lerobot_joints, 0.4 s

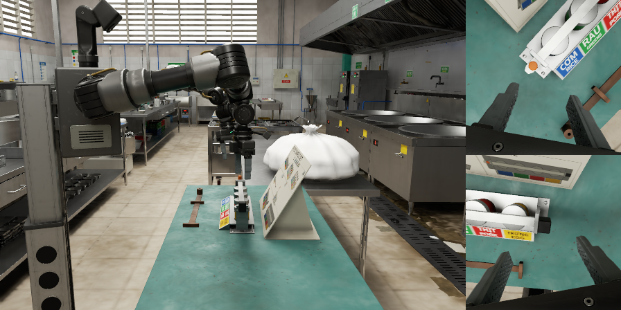R joints 106 24 -115 100 -69 12 -15, 533 -190 221, 0 0 -100, 0 -100 0, 80. L joints 102 25 -119 77 -54 22 -113, 633 207 200, 5 -25 -97, -98 -18 -1, 60. Torso joints 825. Base. Camera 57 -1423 543, 33 92 -19, 94 -34 0
{"right_j1.pos": 106.2, "right_j2.pos": 23.7, "right_j3.pos": -114.7, "right_j4.pos": 99.9, "right_j5.pos": -69.5, "right_j6.pos": 11.5, "right_j7.pos": -15.0, "right_grip.pos": 73, "left_j1.pos": 101.7, "left_j2.pos": 25.4, "left_j3.pos": -119.3, "left_j4.pos": 77.0, "left_j5.pos": -54.3, "left_j6.pos": 21.6, "left_j7.pos": -113.1, "left_grip.pos": 55, "t1.pos": 824.8, "forward.pos": 0.0, "left.pos": 0.0, "turn_left.pos": 0.0}

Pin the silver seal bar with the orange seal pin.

{"right_j1.pos": 106.2, "right_j2.pos": 23.6, "right_j3.pos": -114.7, "right_j4.pos": 100.0, "right_j5.pos": -69.5, "right_j6.pos": 11.5, "right_j7.pos": -14.9, "right_grip.pos": 73, "left_j1.pos": 103.4, "left_j2.pos": 27.3, "left_j3.pos": -119.0, "left_j4.pos": 79.6, "left_j5.pos": -55.5, "left_j6.pos": 21.9, "left_j7.pos": -112.8, "left_grip.pos": 55, "t1.pos": 824.8, "forward.pos": -0.1, "left.pos": 0.0, "turn_left.pos": 0.0}
